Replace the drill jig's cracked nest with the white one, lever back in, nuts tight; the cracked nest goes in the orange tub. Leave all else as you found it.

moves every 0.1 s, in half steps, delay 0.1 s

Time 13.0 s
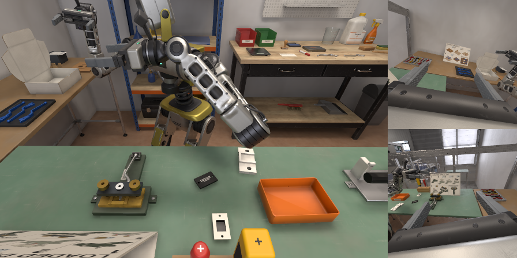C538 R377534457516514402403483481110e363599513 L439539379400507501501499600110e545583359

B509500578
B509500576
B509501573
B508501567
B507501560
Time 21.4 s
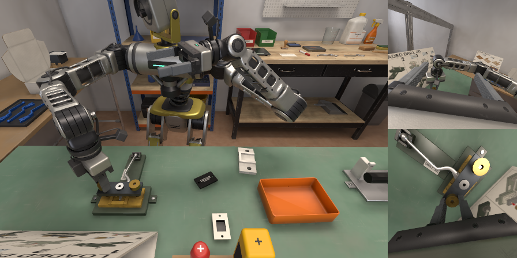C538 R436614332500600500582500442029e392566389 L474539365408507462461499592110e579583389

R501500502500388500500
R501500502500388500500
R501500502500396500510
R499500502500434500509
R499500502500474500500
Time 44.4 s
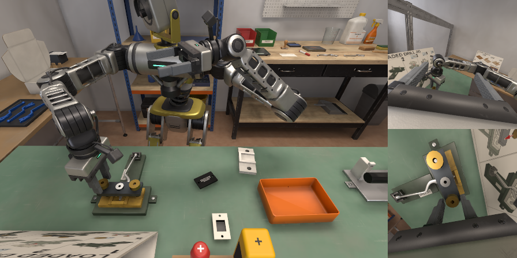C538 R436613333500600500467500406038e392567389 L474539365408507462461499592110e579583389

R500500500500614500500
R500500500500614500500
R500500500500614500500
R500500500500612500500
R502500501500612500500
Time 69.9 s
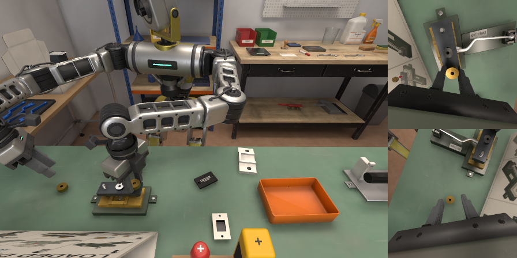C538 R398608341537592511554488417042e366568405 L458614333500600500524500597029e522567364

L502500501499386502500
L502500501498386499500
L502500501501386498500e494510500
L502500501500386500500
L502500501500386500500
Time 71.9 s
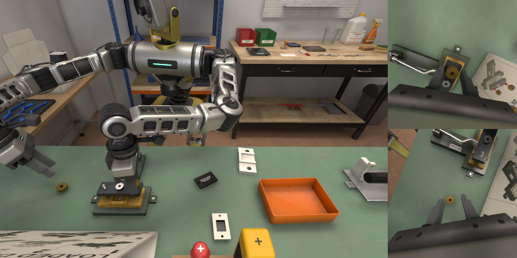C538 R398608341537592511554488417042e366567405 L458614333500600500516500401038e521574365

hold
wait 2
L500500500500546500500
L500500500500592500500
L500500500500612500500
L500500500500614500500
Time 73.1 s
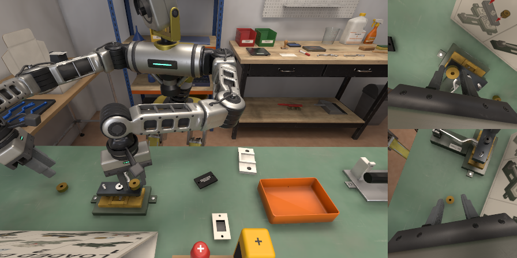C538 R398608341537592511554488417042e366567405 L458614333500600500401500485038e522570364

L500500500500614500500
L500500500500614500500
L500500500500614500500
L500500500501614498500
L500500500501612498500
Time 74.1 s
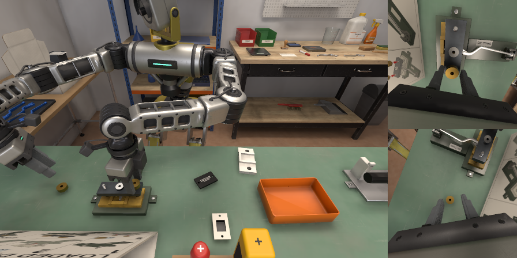C538 R398608341537592511554488417042e366567405 L458614333500600500535500594038e523567364

L500500500500614500500
L500500500500614500500
L501500498500614500500
L500500500500614500500
L500500500501614498500
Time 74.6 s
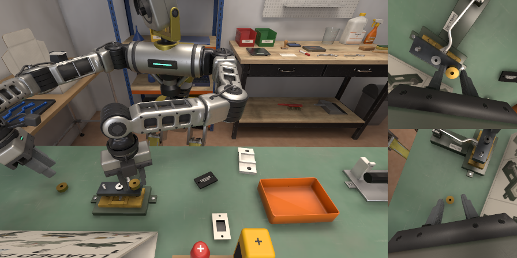C538 R398608341537592511554488417042e366567405 L458614333500600500599500517038e523565364

L500500500501614498500
L500500500500614500500
L500500500500614500500
L500498500500606500500
L498498499500568500500
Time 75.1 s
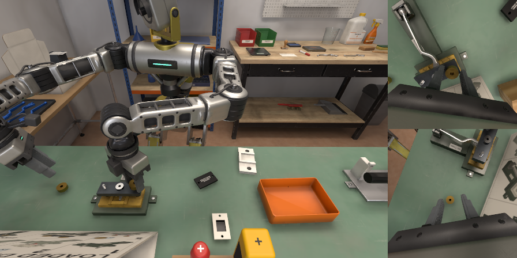C538 R398608341537592511554488417042e366567405 L458614333500600500572500430038e523565364

L500500500
hold
L500502500500500500462
hold
L500500500
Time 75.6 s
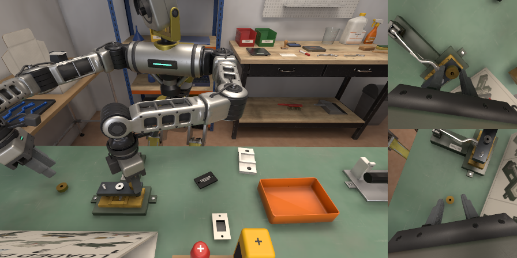C538 R398608341537592511554488417042e366567405 L458614333500600500556500417029e523564364

hold
L500500500500492500500e496506499
L500500500500454500500e498508501
L500500500500412500500
L500500500500390500500
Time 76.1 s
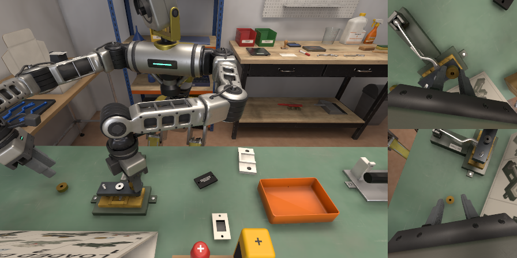C538 R398607341537592511554488417042e366566405 L458614333500600500580500440029e523565364

L500500500500386500500
R500500500 L500500500500386500500
L500500500500386500500
L500500500500386500500
L500500500500386500500
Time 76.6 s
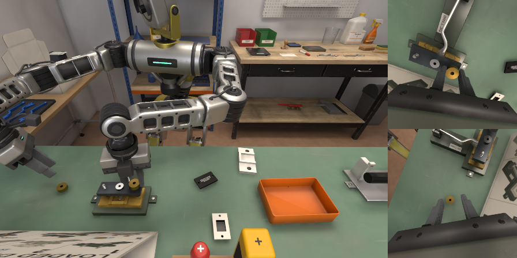C538 R398608341537592511554488417042e366567405 L458614333500600500596500529029e523566364

L500500500500386500500
L500500500500386500500
L502500501500386500500
L502500501498386499500
L502500501498386499500
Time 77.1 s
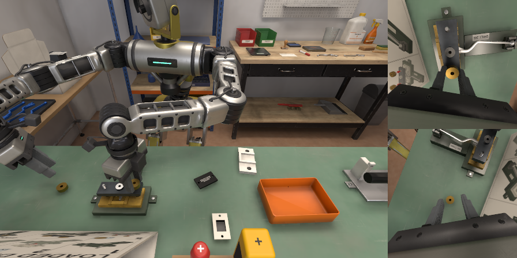C538 R398608341537592511554488417042e366567405 L458614333500600500524500597029e522567364

L502500501498386499500
L502500501498386499500
L502500501498386499500
L502500501498386499500
L502500501498386499500
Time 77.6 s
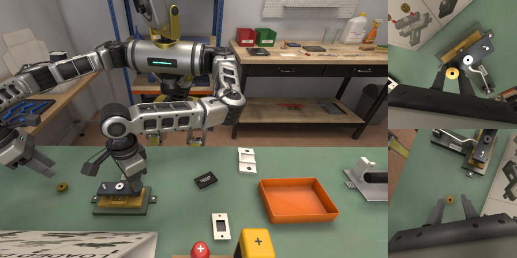C538 R398608341537592511554488417042e366567405 L458613332500600500421500561029e522569364

L502500501500386500500
L502500501500386500500
L502500501500386500500
L500500500500386500500
L500500500500386500500
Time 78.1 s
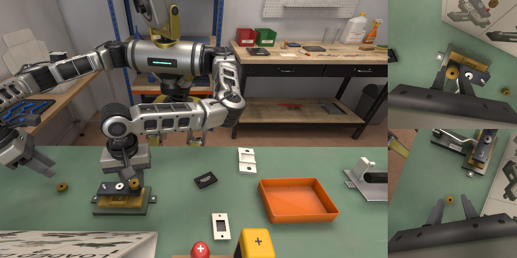C538 R398608341537592511554488417042e366567405 L458613332500600500404500473029e522570364

L500500500500386500500
L500500500500386500500
L500500500500386500500
L500500500500386500500
L500500500500392500510
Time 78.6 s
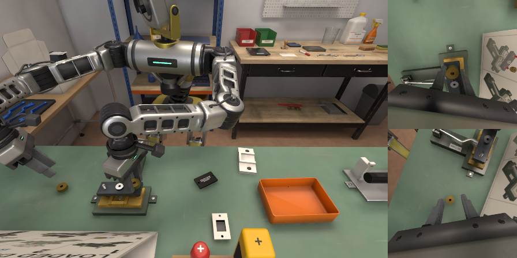C538 R398608341537592511554488417042e366567405 L458613333500600500485500401029e521573365

L500500500500432500509
L500500500500474500500
hold
hold
hold
L500500500500548500500
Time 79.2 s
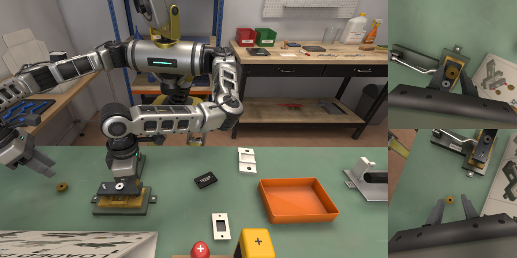C538 R398608341537592511554488417042e366567405 L458613333500600500516500401038e521573365

L500500500500594500500
L500498500500612500500
L500500500500612500500
L500500500500614500500
L500500500500614500500
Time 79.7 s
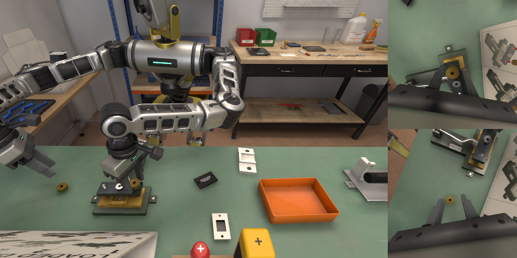C538 R398608341537592511554488417042e366567405 L458613333500600500445500416038e522571364

L500500500500614500500
L500500500500614500500
L500498500500614500500
L500500500500614500500
L500500500500614500500
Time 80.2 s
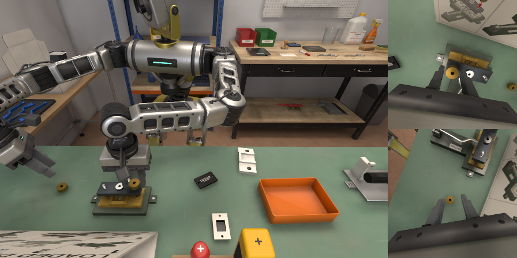C538 R398608341537592511554488417042e366567405 L458613333500600500401500516038e522568364

L500500500500614500500
L500500500500614500500
L500500500500614500500
L500500500500614500500
L500500500500614500500
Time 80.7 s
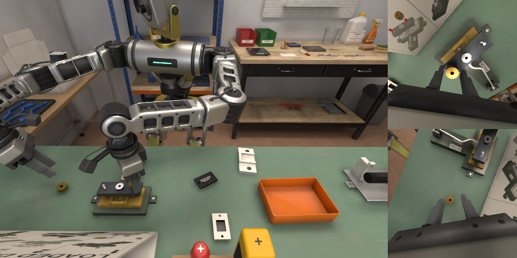C538 R398608341537592511554488417042e366567405 L458613333500600500464500593038e523566364

L500500500500614500500
L500500500500612500500
L500500500500612500500
L500500500501614498500
L500500500501614498500
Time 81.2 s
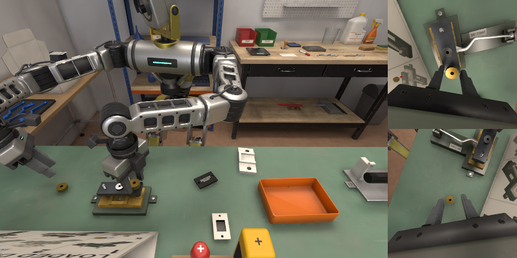C538 R398608341537592511554488417042e366567405 L458613333500600500562500578038e523565364

L500500500500614500500
L500500500500614500500
L502500501500614500500
L500500500501614498500
L500500500501614498500
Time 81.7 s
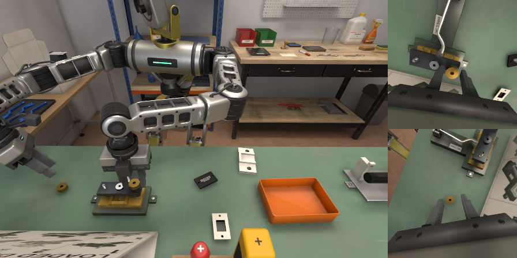C538 R398608341537592511554488417042e366567405 L458613333500600500599500486038e523564364

L498498499502614501500
L500498500502606501500
L500500500500568500500
hold
hold
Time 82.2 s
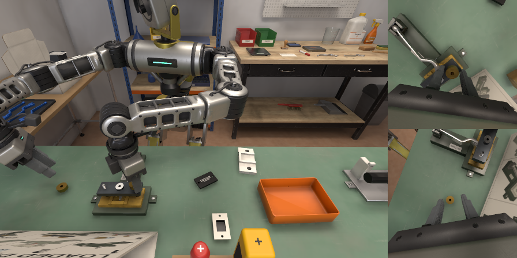C538 R398608341537592511554488417042e366567405 L458613333500600500557500418038e523563364

L500500500500500500462
hold
hold
L500500500
L500500500500492500500
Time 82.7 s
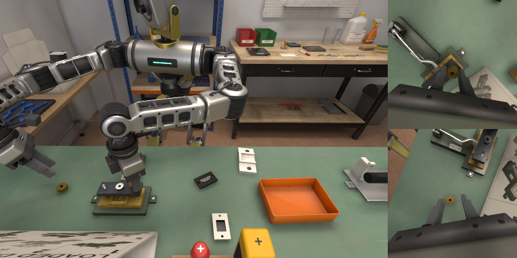C538 R398608341537592511554488417042e366567405 L458613333500600500557500418029e523563364

L500500500500454500500
L500500500500412500500
L500500500500390500500e499512502
L500500500500386500500
L500500500500386500500
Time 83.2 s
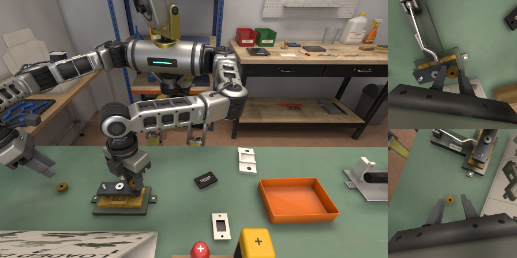C538 R398607341537592511554488417042e366565406 L458613333500600500595500467029e523565364

L500500500500388500500
L500500500500388500500
L500500500498386499500
L500500500498386499500
L502500501500386500500
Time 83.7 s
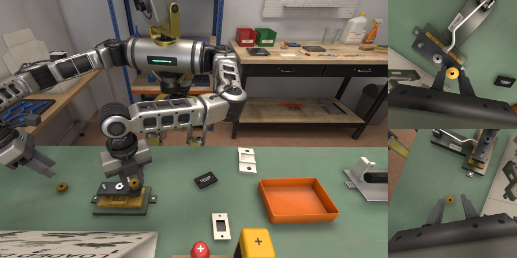C538 R398608341537592511554488417042e366566406 L458613333500600500583500556029e523566364

L502500501499386502500
L502500501500386500500
L502500501500386500500
L502500501498386499500
L502500501500386500500
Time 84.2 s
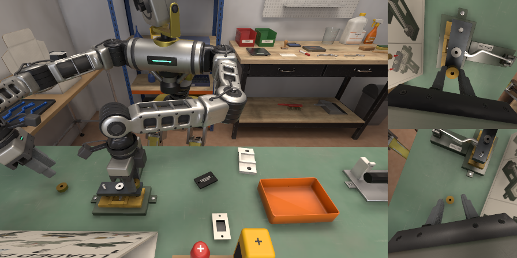C538 R398608341537592511554488417042e366566406 L458613333500600500483500599029e522567364

L502500501500386500500
L502500501500386500500
L502500501500386500500
L502500501500386500500
L502500501500388500500
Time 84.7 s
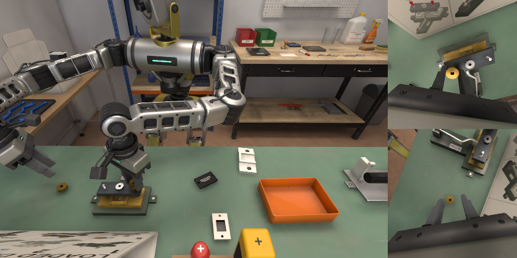C538 R398608341537592511554488417042e366566406 L458613332500600500410500544029e522568364

L502500501500388500500
L502500501500386500500
L500500500500386500500
L500500500500386500500
L499500502500386500500
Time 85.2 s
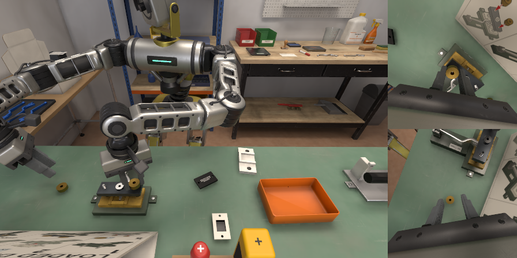C538 R398608341537592511554488417042e366566406 L458613332500600500422500437029e522571364

L499500502500386500500
L500500500500386500500
L500498500500394500500
L500494500500434500500
L500488500500476500500
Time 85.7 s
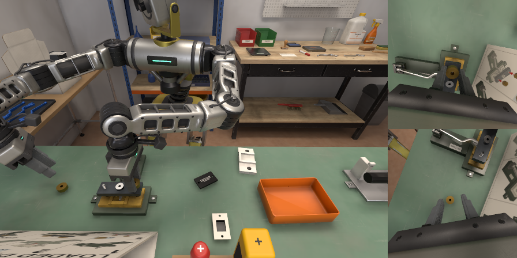C538 R398608341537592511554488417042e366566406 L458613333500600500503500400029e521572365

L500484500500496500500
L500486500
L500490500
L500496500
hold
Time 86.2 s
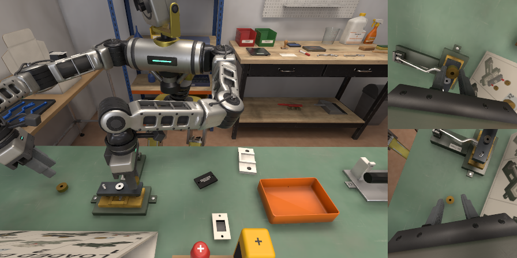C538 R398608341537592511554488417042e366566406 L458610333500600500514500401029e521571365

hold
hold
R524498497504506495518e507512492 L512500516500512500500e517512499
R550496492507516492500 L526500533500524500500
R574494488510524488500 L535500544500532500500e551504498
R589490487511528484500 L538500549500536500500e559480499
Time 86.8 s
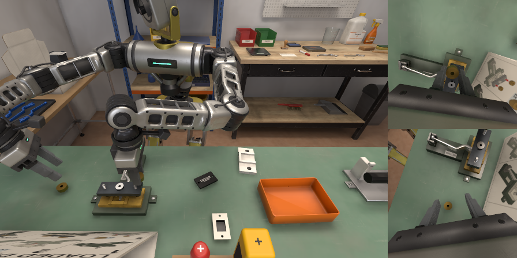C538 R408607339543590511545489411060e369568403 L463610338500600499499499400029e528573364

R596494486512528481500 L537502552502538501500e558476500
R596494484512530481500 L539502551502538499500e557486504
R595492482511530483500 L539500551502538499500e550492506
R594492484511530483500 L539500551500538500500e548488508
R594490484509530482500 L538504549500538500500e547488510
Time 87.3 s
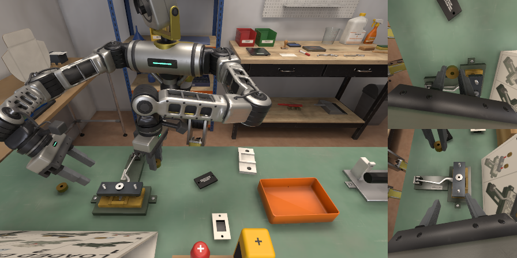C538 R433605335559580506518495402060e375572399 L473610352500600499465499406029e542569366

R590494485509530482500 L538512549502536501500e547496512
R569506487508522486500 L531536543502532499500e536518513
R544518492507514492500 L524560532501524498500e530530513
R520514495 L513572519500514500500
R507508498501502498500 L505572506
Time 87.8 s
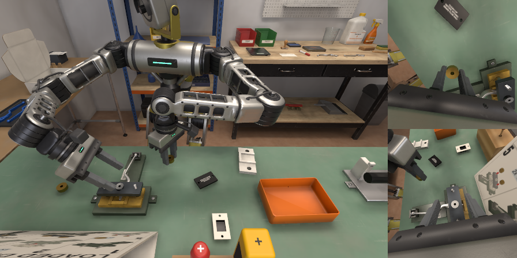C538 R449607333568573500500500400060e380575397 L480622362500600500443500418029e552573369

L500554500
R498500499 L498532499
L500514500
L500504500500500500513
hold
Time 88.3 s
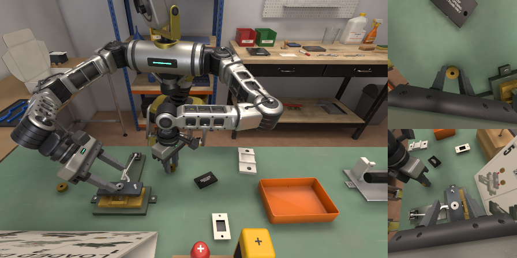C538 R449607333568573500500500400060e380576397 L480630362500600500442500418029e552577370

R500500500
hold
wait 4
L500496500
L500480500
L501458498
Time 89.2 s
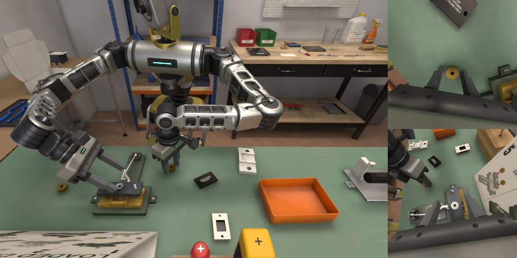C538 R449607333568573500500500400060e380576397 L480629362500600500442500418042e552577370

L507442490498508501500
L515436484496518501500
L522448475493528502500
L524464469491532502500
L525474470491534502500
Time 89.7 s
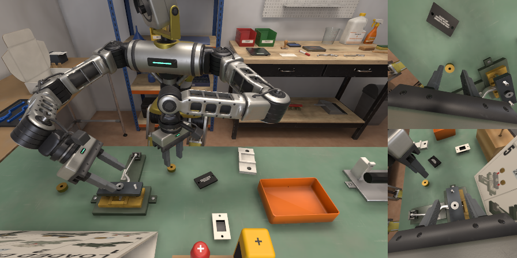C538 R449607333568573500500500400060e380576397 L484615357498600495429495430042e556570370

L525474470491534504500
L527476471491534504500
L526476468491532502500
L525476470491532502500
L525474470491532504500
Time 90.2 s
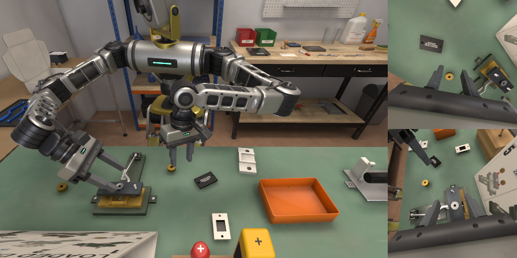C538 R449607333568573500500500400060e380576397 L491608349493599488411489456042e563566373

L522478473491530504500
L517482478493526502500
L510490486
L504496495498504499500
hold
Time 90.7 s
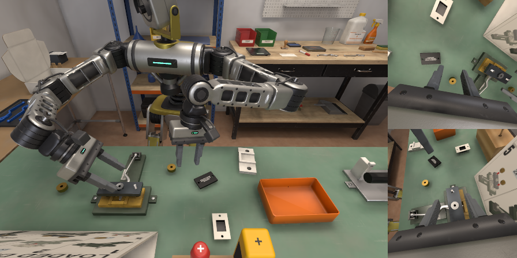C538 R449607333568573500500500400060e380576397 L495604344489598485405485473042e567565376

hold
R500514500e497516503 Le498510501
R498530499
R498540499
R500538500 L500498500
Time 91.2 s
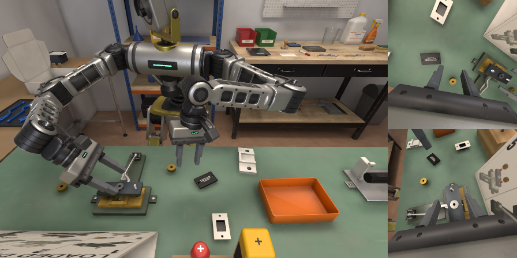C538 R449611332568573500500500400060e380578397 L495604344489598485405485473042e567567376

R502536501
R500526500
R500514500
hold
hold
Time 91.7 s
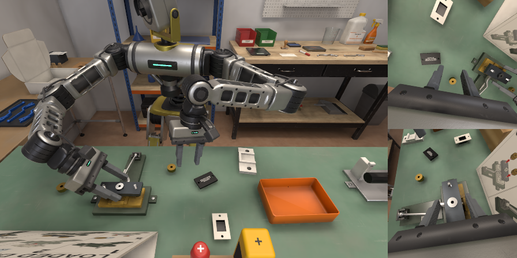C538 R449617333568573500500500400060e380582397 L495604344489598485405485473042e567566376

R500500500500500500460
R500500500500500500460
R500500500498500499460
R500500500498500499490
R500496500500500500490
R500484500500500500490
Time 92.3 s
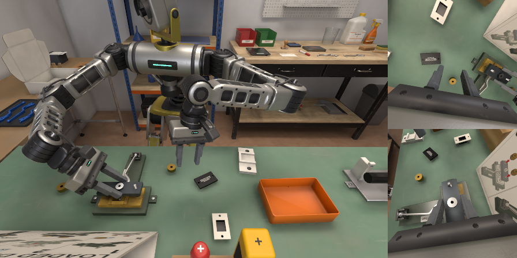C538 R449617333568573500500500400040e380582398 L495604344489598485405485473042e567566376

R500468500
R500456500
R500458500
R500472500
hold
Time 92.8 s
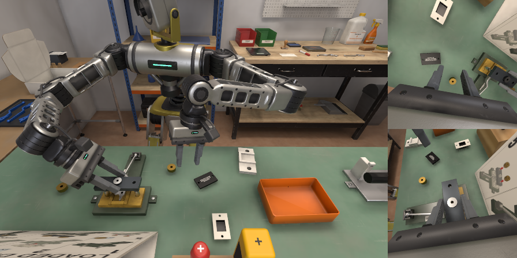C538 R449610333568573500500499400040e380579397 L495604344489598485405485473042e567566376

hold
hold
hold
R488498511500512500500
R477498522500524500500
R468498532500532500500
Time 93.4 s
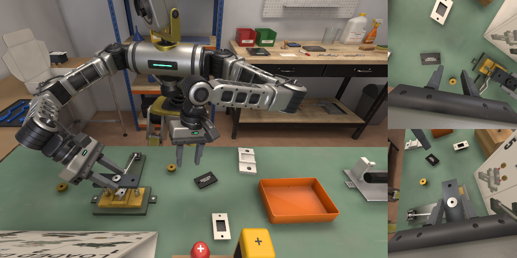C538 R447609334568573496494499400040e378578398 L495604344489598485405485473042e567566376

R466498536501534498500
R465498535501534498500
R465500535500534500500
R464500537502534501500
R464498537501536498500
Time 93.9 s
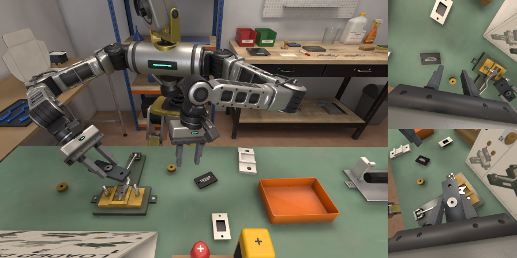C538 R437610344562573473460500408040e359578416 L495604344489598485405485473042e567566376

R462498537501536498500
R464498537500534500500
R464498537502534501500
R464500537502536501500
R462508537500536500500
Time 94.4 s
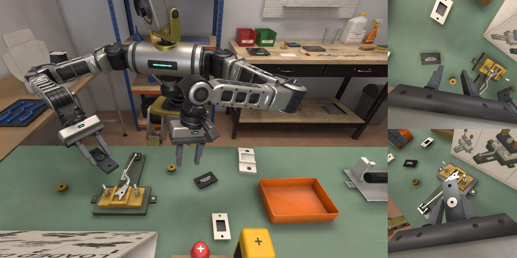C538 R428610353552573456435500424040e351576428 L495604344489598485405485473042e567566376

R465518535501534498500
R471542529501526498500
R482564520500516500500
R491572510500508500500e500516513
R497566503
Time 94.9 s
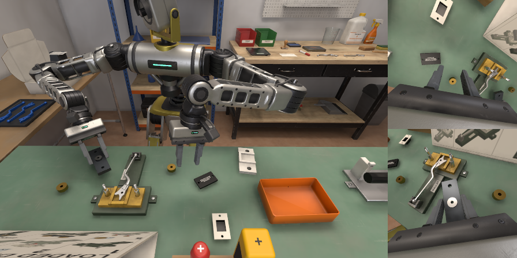C538 R421623360540573445419500441040e347578440 L495604344489598485405485473042e567566376

R500546500
R500530500500500500514
R500512500
R499504502
hold
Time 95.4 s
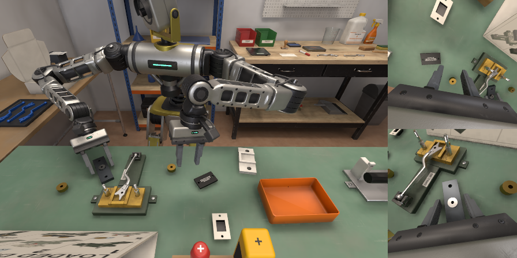C538 R421630360540573444419500441054e348581440 L495604344489598485405485473042e567566376

hold
hold
R500480500
R500456500
R505432497500504500500
R512424495502510501474
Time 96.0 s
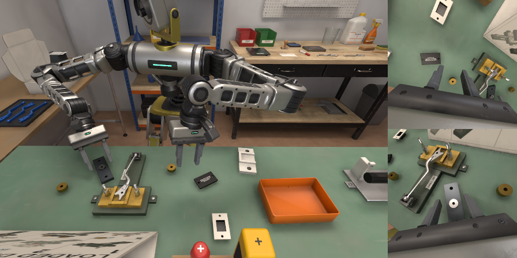C538 R421622360539573444418500443054e347578440 L495604344489598485405485473042e567566376

R526440491502520501500
R535466487502530501500
R539484487502534501500
R538492484502536501500e538514426
R537496486502536501500
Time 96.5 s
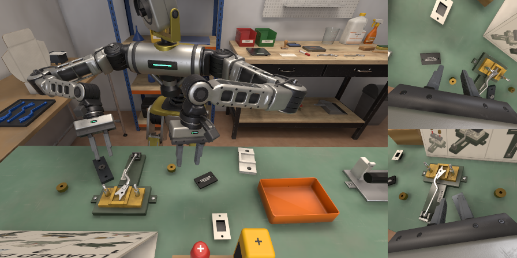C538 R429613357526574438407501462028e351579429 L495604344489598485405485473042e567566376

R537498486502536501500
R539496487502534501500
R539496487502534501500
R537498488504536501500
R536500490504534501500
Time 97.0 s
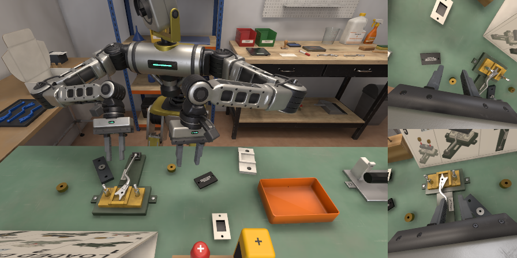C538 R439612354505576435400501494028e366583409 L495604344489598485405485473042e567566376

R531510493502526501500
R521518494500518500500e537498473
R509516496500510500500e517492486
R502504499
hold
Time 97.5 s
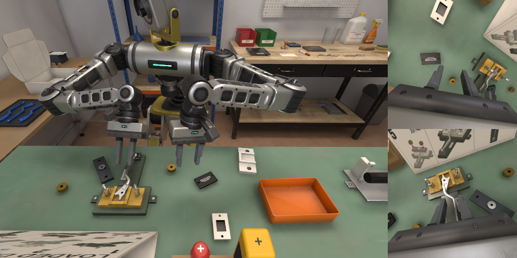C538 R445614352492576436401500512028e379584399 L495604344489598485405485473042e567566376

hold
R500500500
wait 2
R500514500
R500528500
R500538500
